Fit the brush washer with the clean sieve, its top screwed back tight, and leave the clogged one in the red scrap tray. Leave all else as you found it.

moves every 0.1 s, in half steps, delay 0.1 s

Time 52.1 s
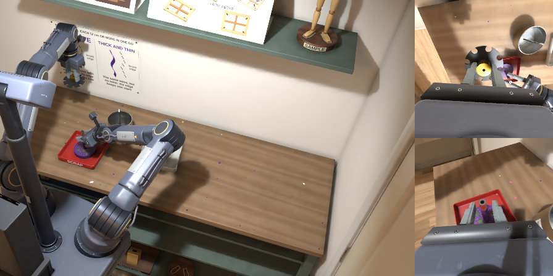C546 R395856596431557544554500584036e490782531 L383816641500600500588500452031e371752563

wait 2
R505488495500500500514
R510474492
R521454485
R534438480500504500500
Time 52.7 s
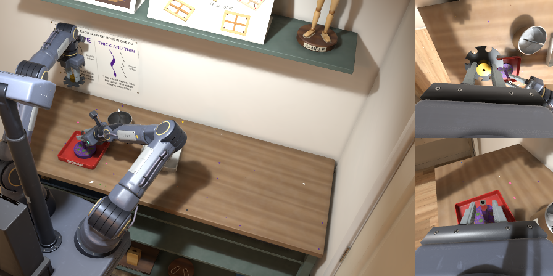C546 R397851594431557544554500584046e493779528 L383816641500600500588500452031e371752563

R554440478500510500500
R573452478500516500500
R594472479500524500500
R606488480500530500500
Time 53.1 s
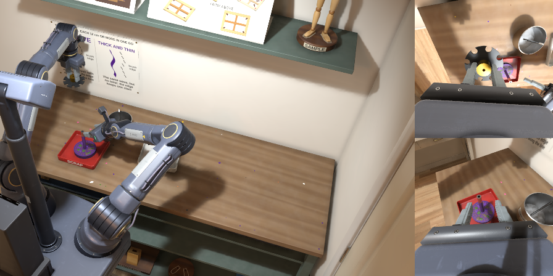C546 R412841590436557552563500577050e500768514 L383816641500600500588500452031e371752563

R615496483500534500500
R617498482500534500500
R611500483500532500500 L500498498
R613500483500534498500e505468439
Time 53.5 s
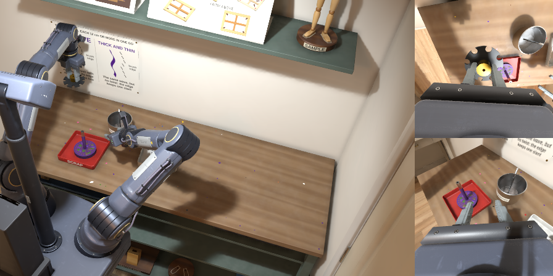C546 R436841587451557566580500560050e502758500 L383816641500600500588500452031e371752563

R615500481500534498500e503472442
R618498480500534500500e504476444
R616498480500534500500e503480448
R616500480500536500500e500484455
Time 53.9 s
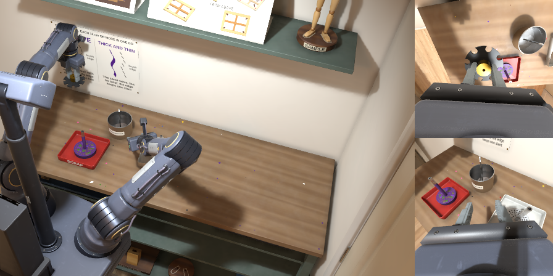C546 R460841583468557575592500538050e503753487 L383816641500600500588500452031e371752563

R607506484502532500500
R592514492502528498500
R566530504500520498500
R536538515500512500500
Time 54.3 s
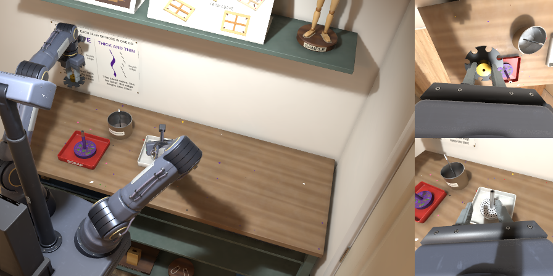C546 R480844582485557581598500519050e503752484 L383816641500600500588500452031e371752563

R514536515500506500500
R503526512
R497512505
hold
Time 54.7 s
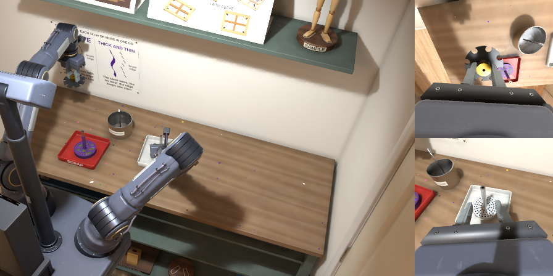C546 R481850584487557581599500516050e504755490 L383816641500600500588500452031e371752563

hold
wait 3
R499502504500500500486
R496504511
R495510522e494508528
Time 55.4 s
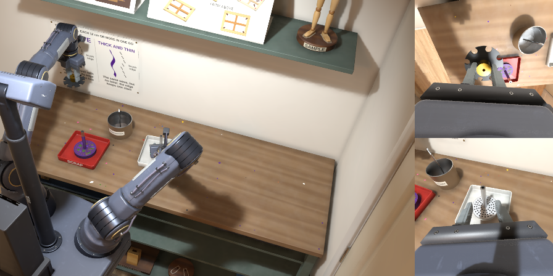C546 R481851586487557581599500517043e503755492 L383816641500600500588500452031e371752563

R496514530e494512536
R494516536e495516540
R494516538e491516543
R493512534e486514540
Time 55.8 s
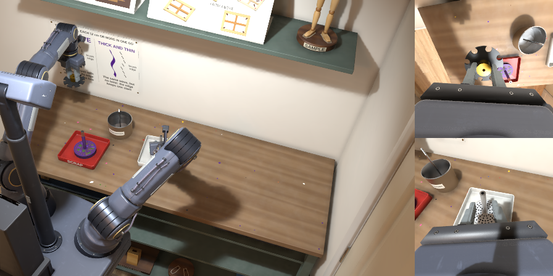C546 R480854593486557581599500517036e502758500 L383816641500600500588500452031e371752563

R495510526e489510531
R496506517e493508522
R498500509e497506513
R498500502e499504506
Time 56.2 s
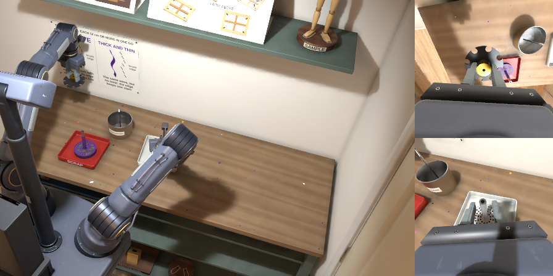C546 R479856597487557581599500517036e500759504 L383816641500600500588500452031e371752563

Re500504502
hold
R500498498500500500464
hold
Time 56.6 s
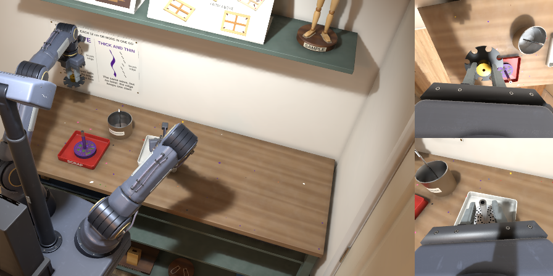C546 R479856598487557581599500516036e500760504 L383816641500600500588500452031e371752563

hold
hold
hold
hold
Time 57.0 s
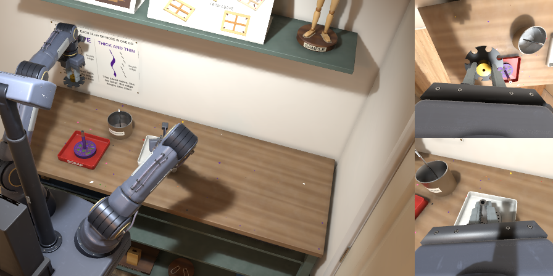C546 R479856598487557581599500516012e500760504 L383816641500600500588500452031e371752563

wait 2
R500490498
R498478498
R496458501
R491442504500498500500e483468479
R476432513500496500500
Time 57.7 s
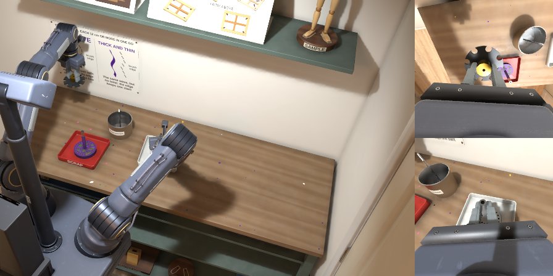C546 R479852598487557581599500516012e499757502 L383816641500600500588500452031e371752563

R462428523500494500500
R446428535500490500500
R433424541502488500500
R426424545502486500500
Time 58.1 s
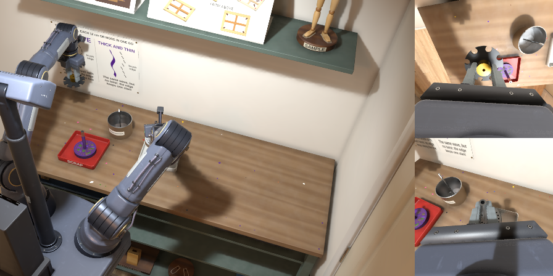C546 R470836604482558580598500522012e493750499 L383816641500600500588500452031e371752563

R425424548502486500500
R426430547500486502500
R423434548500486502500
R421450550500488500500
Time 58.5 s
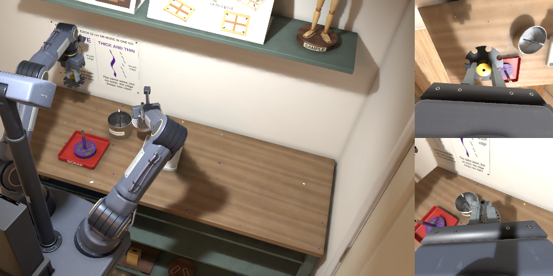C546 R454820614474558577595500532012e491751503 L383816641500600500588500452031e371752563

R419468551502488500500
R421488550502490500500
R425500548502490500500
R438510536500492500500
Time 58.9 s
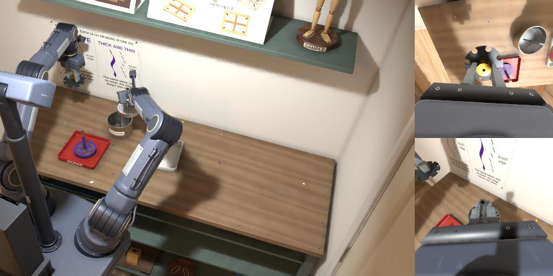C546 R437815625468558575592500540011e484755515 L383816641500600500588500452031e371752563

R459514526500494502500
R478512511
R492510502
hold
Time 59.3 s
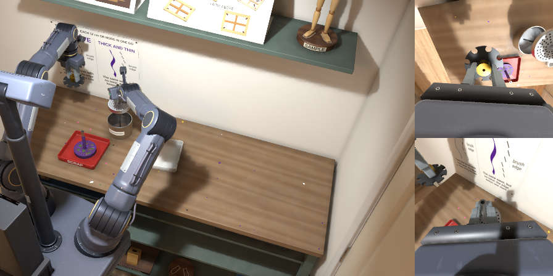C546 R430818631465557574590501543011e482758520 L383816641500600500588500452031e371752563

R502500498
hold
hold
R500504498
R500512498
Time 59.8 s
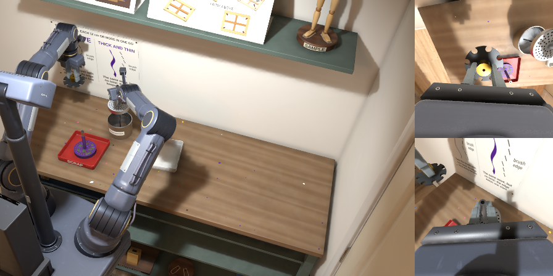C546 R430819631465557574590500543011e482759520 L383816641500600500588500452031e371752563

R500520498
R502522498
R501520496
R501516496
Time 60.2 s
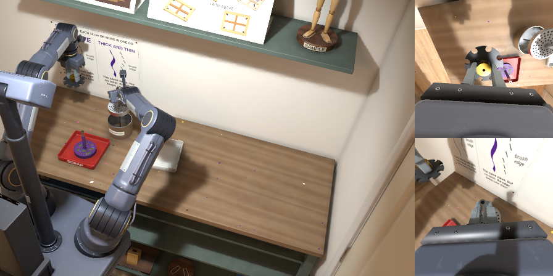C546 R430823631465557574590500543011e482760522 L383816641500600500588500452031e371752563

R500512498
R500506498
hold
hold
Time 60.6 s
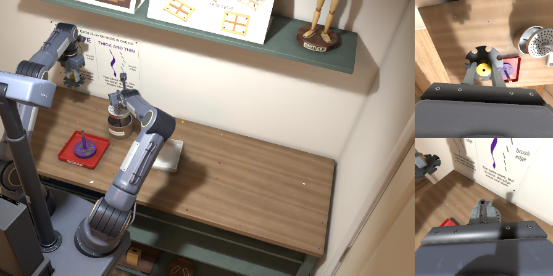C546 R430826631465557574590500543011e481760522 L383816641500600500588500452031e371752563

hold
R500508498
R502522498
R501542496
R501560496
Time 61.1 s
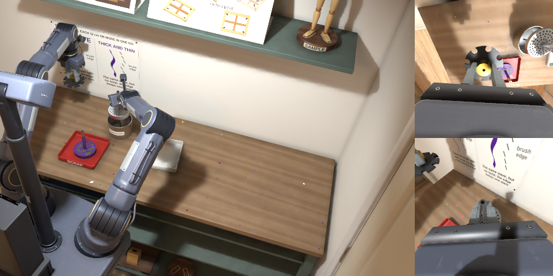C546 R430829631465557574590501543011e481762524 L383816641500600500588500452031e371752563

R499574496500500498500
R501608496
R503628493
R503614495
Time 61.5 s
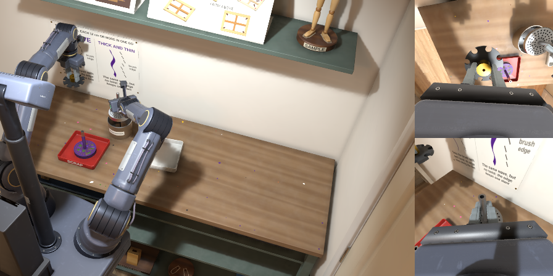C546 R429836631464554576590499543012e479763526 L383815640500600500588500452031e371752563

R501550496
R499532494
R500520498
R500514500498500498525
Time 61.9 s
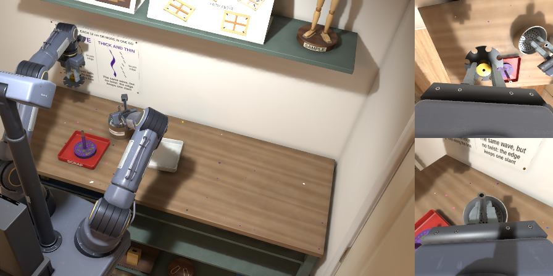C546 R430854631465557574590500543011e475770533 L383816641500600500588500452031e371752563

hold
R500500498500500500500
hold
hold
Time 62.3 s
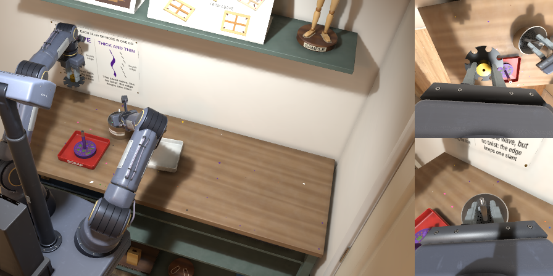C546 R430855631465557574590500543036e475770533 L383816641500600500588500452031e371752563

hold
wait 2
R504492491500500500514
R508488482500500500540
R513482468500500500540
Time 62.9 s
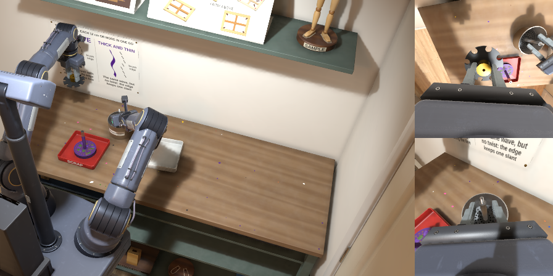C546 R431854629465557574590500543045e475769532 L383816641500600500588500452031e371752563

R521482454500500500540
R528488442500500500540e523472466
R531500436502500502536e528478467
R525514447507498503500e525494482
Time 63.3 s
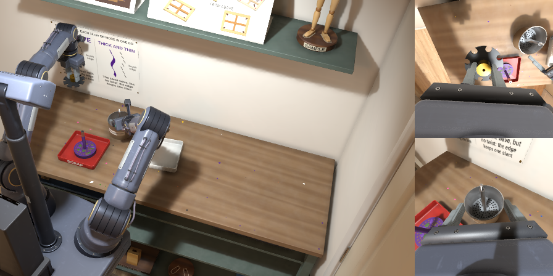C546 R436852618465557574590500543102e479762525 L383816641500600500588500452031e371752563

R518528463512498506500
R508540480516496509500
R501546494521496510500
R498536498518496508500
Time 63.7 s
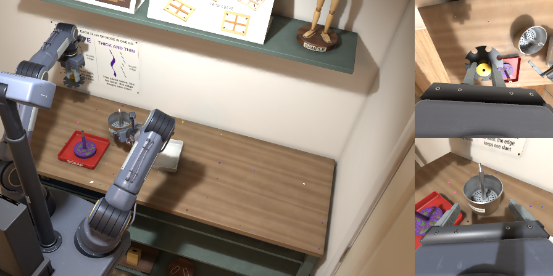C546 R438860614460546579589500545110e483768528 L383816641500600500588500452031e371752563

R498522500512498508500
R500508498
R500502498502500502500
hold
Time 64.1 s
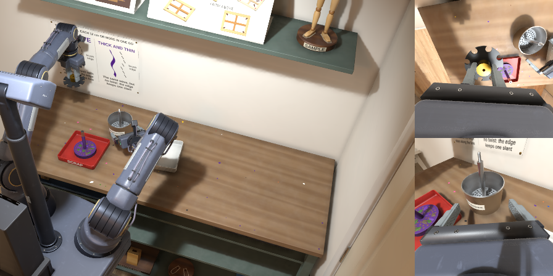C546 R438863614458541581589500546110e484773530 L383816641500600500588500452031e371752563

hold
R497502503 L511502493500502500500
R492508510 L526506490
R488514521 L552514484500504500500
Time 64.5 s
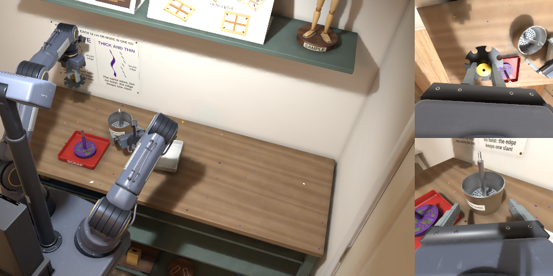C546 R437864615458541581589500546110e484774531 L385817640500600500587500451031e372752562

R486516528 L573522478500506500500
R482516531 L590530472500508500500
R482512531 L596530470500508500500
R482508531 L597530468500508498500
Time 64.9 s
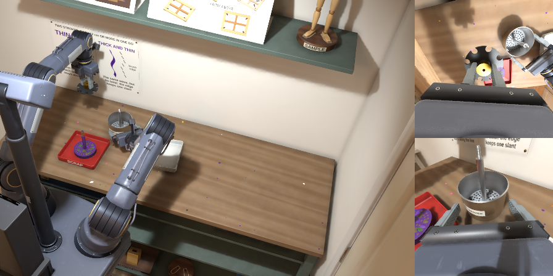C546 R434868622458540581589500546110e481779535 L402823635500600500585500447031e380753561

R484506528 L595530468500508498500
R487502525 L592528471500508500500
R488500521 L588528474502508500500
R491498514 L577532477502506500500
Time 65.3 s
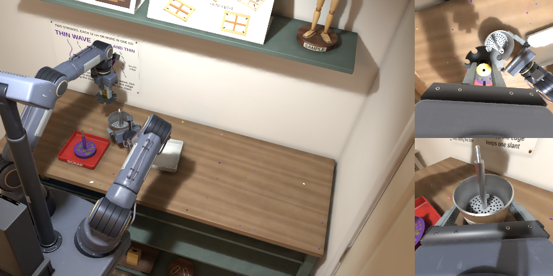C546 R431869628458540581589500546110e478783538 L423829629500600500582500442031e389756559

R493498508 L557532481500504500500
R497498503 L536532486
L515528493500502498500
L502522498
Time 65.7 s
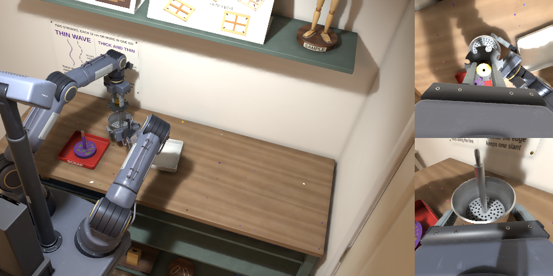C546 R430869629458540581589500546110e477783538 L431836627500600500580500440031e394760559

L498512498
L500504498
hold
hold
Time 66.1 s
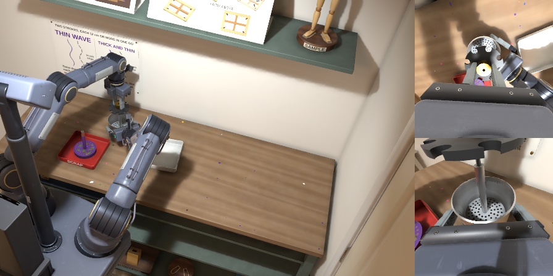C546 R430869629458540581589500546110e477783538 L431838627500600500580499440031e395760560

R500498498500500500460
R500498498500500500460
R500498498500500500460
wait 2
R498498498500500500490
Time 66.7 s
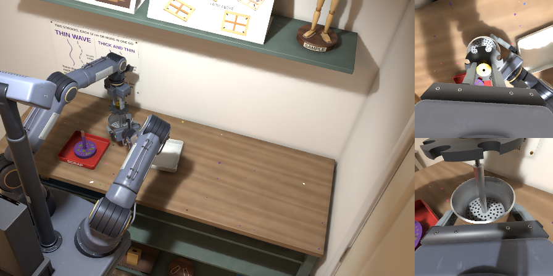C546 R430869629458541581589500546108e477783538 L431838627500600500580499440031e395760560

R498498498500500500490
R498498498500500500490
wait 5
L498500498
L498502498
L498506498
L498508498
L500508498
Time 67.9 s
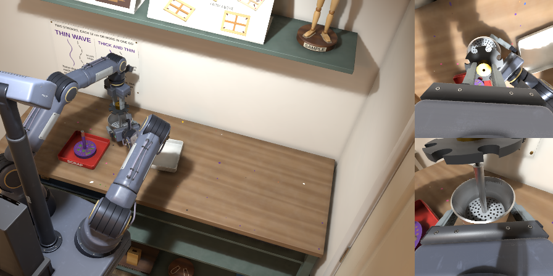C546 R430869629458540581589500546108e477783538 L431839627500600500580500440031e395760560

L500508498
hold
hold
hold
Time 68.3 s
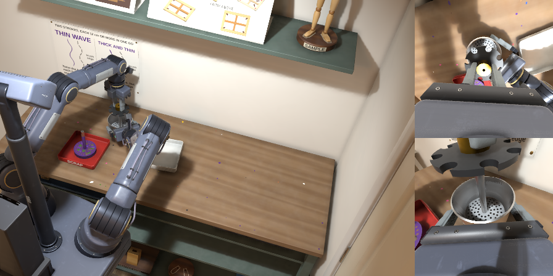C546 R430869629458540581589500546108e477783538 L431841627500600500580499440031e395761560

L500502498
L500506498
L498510498
L498510498500506500500
L500504498500544500500
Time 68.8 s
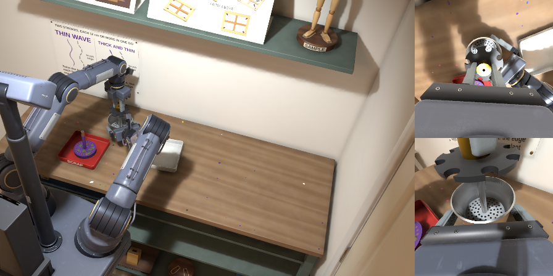C546 R430869629458540581589500546108e477783538 L431843627501600500580499440031e395762561

L500500498500586502500
L498500498500606500500
L498500498500608500500
L498500498500610500500
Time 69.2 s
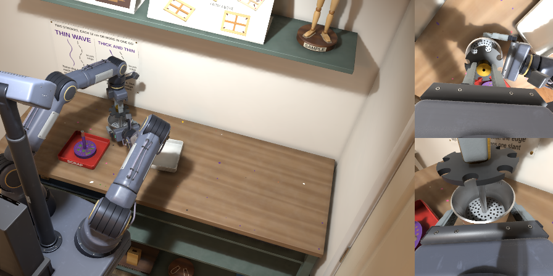C546 R430869629458540581589500546108e477783538 L431843627500600500532499405031e392762563

L498500498502610500500
L500500498502610500500
L500500498502612500500
L499500496502612500500
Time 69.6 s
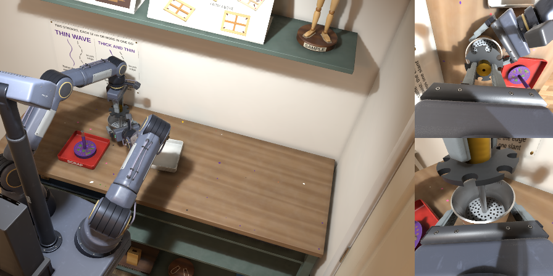C546 R430869629458540581589500546108e477783538 L431843627500600499454500411031e388762566

L499500496502610500500
L500500498500610500500
L500500498500608500500
L499500496502612500500
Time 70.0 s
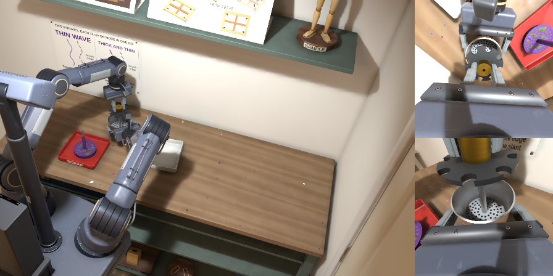C546 R430869629458540581589500546108e477783538 L431843627500600500408500462031e385762568

L497500497500610500500
L499500496500608500500e480514519
L499500496500610500500
L497500497500612500500
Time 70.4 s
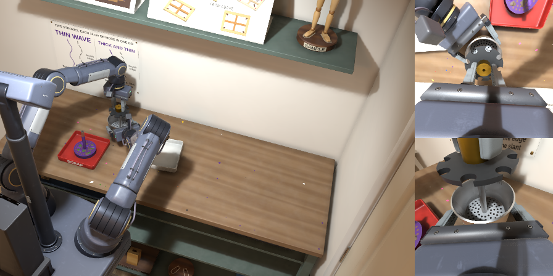C546 R430869629458540581589500546108e477783538 L431843627500600500413500549031e380764571

L497500497500610500500
L497500497500608500500
R500498498500500500500 L497500497500608500500
L497500497500608500500
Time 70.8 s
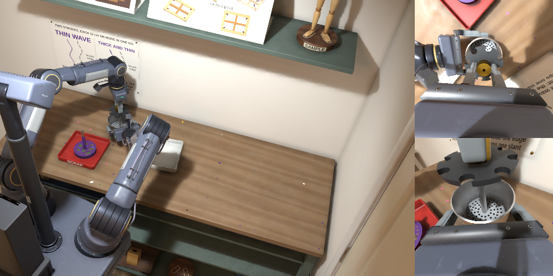C546 R430869629458541581589500546107e477783538 L431843627500600500475500597031e376766573

L500500498500608500500
L500500498500610502500
L498500498500610500500
L498500498500610500500
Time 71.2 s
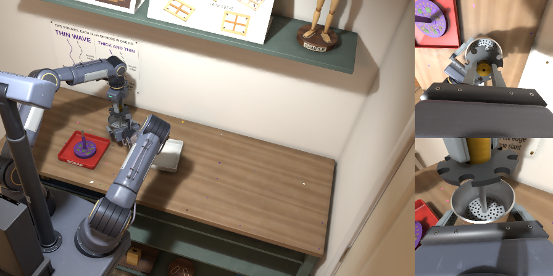C546 R430869629458540581589500546107e477783538 L431843627500600500552500585031e374768576

L498500498500610500500
L498500498502608500500
L498498498500608500500
L498498498500610500500
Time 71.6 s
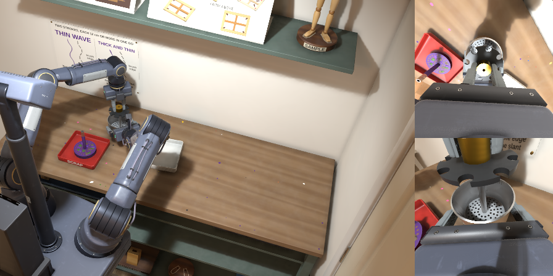C546 R430869629458541581589500546107e477783538 L431843627500600500598500522031e372771578

L500498498502610500500
L500498498502610500500e489520513
L500498498500602500500
L498498498500564500500
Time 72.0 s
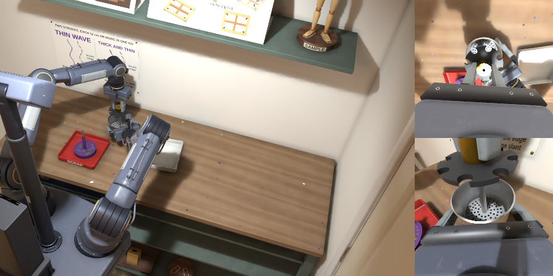C546 R430869629458540581589500546107e478783538 L431843627500600500584500446031e369774580

L500498498502526500500
hold
L500498498
L500500498500500500511
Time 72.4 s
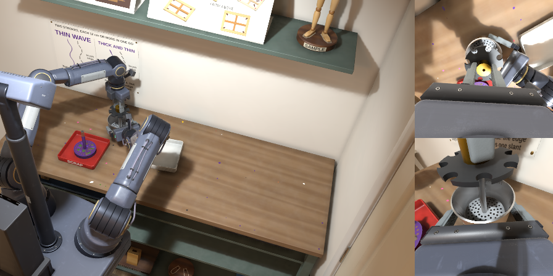C546 R430869629458541581589500546107e477783538 L431843627500600500572500430031e369774580

hold
hold
hold
hold
hold
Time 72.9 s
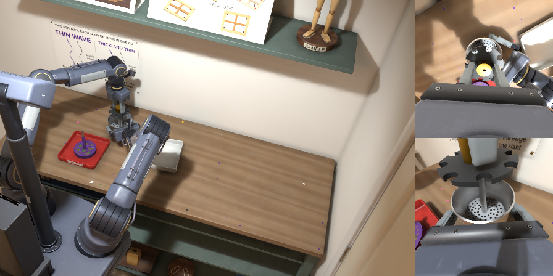C546 R430869629458540581589500546108e477783538 L431844627500600500572500430042e369774580

L499498496500492500500
L499496496500456500500
L500496498500416500500
L500498498502396500500
